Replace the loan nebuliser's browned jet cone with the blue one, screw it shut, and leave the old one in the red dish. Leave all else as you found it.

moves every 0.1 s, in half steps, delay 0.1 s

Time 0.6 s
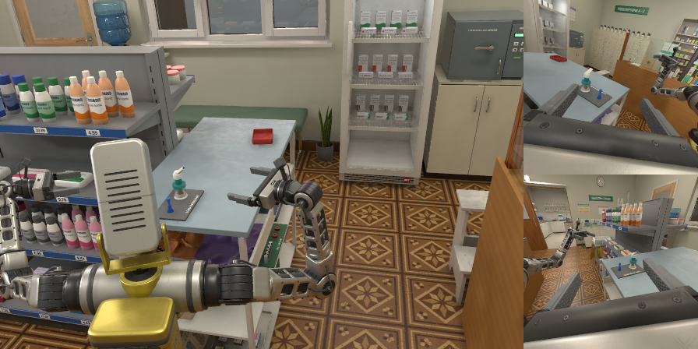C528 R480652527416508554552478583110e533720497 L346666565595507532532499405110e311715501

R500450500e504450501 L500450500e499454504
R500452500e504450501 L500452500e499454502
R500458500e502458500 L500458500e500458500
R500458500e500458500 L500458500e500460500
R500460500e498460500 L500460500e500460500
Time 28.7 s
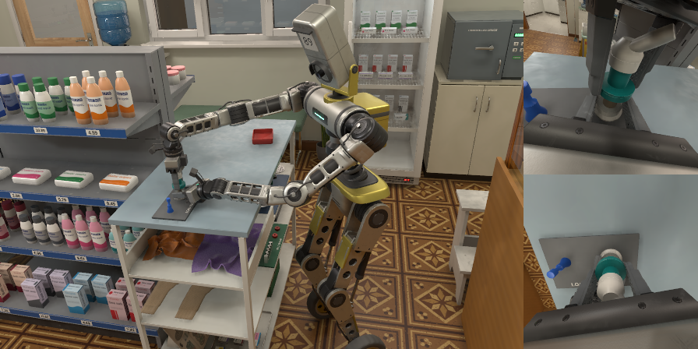C528 R413703617500600500493500600051e470651661 L411711618418530549552500586043e523688567

R500500500500390500500
R500500500500390500500
R500500500500388500500
R500500500500388500500
R500500500500390500500
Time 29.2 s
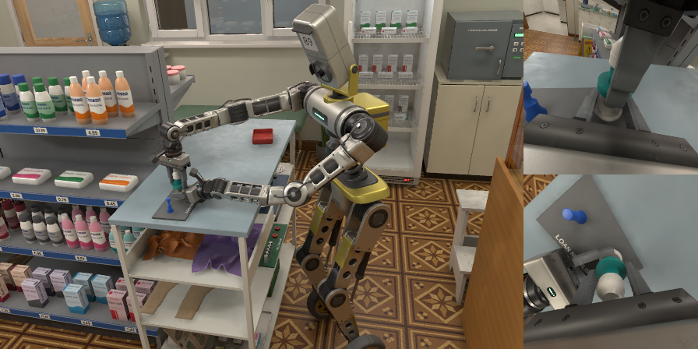C528 R413703617500600500410500544051e470649662 L411711618419531549552500586043e523688567

R500500500500390500500
R500500500500390500500
R500500500500392500500
R500500500500398500500
R500500500500408500500
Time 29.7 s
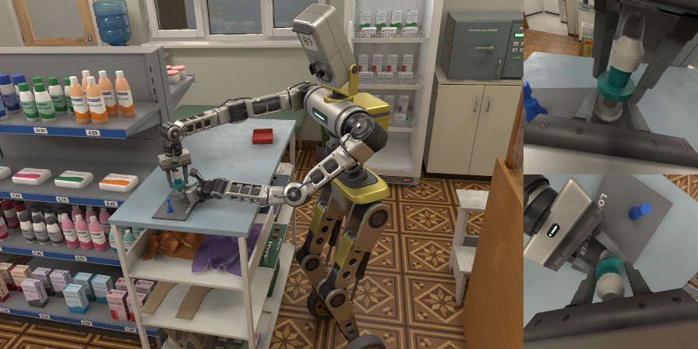C528 R413703617500600500416500446051e470648662 L411711618419531549552500586043e523688567

R500500500500440500500
R500500500500472500525
hold
hold
hold
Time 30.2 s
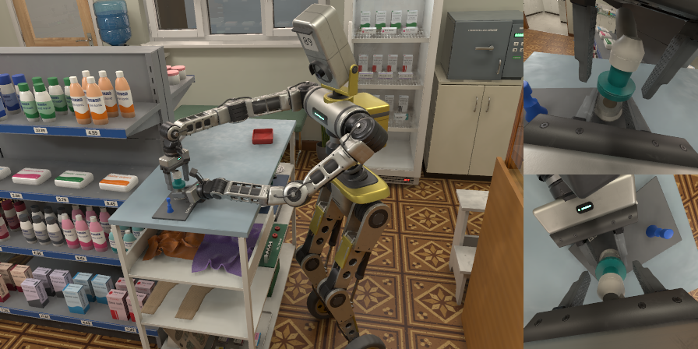C528 R413703617500600500442500418076e470648662 L411711618419531549552500586043e523688567

R500500502500506500500
R500500500500536500500
R500500500500570500500
R500500500500590500500
R500500500500600500500
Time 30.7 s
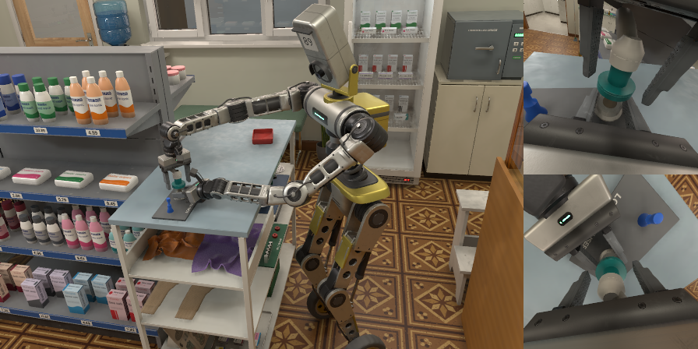C528 R413703617500600500417500444076e470648662 L411711618419531549552500586043e523688567

R500500500500606498500e503508495
R500500500500606500500
R500500500500606500500
R500500500500606500500
R500502500500606500500
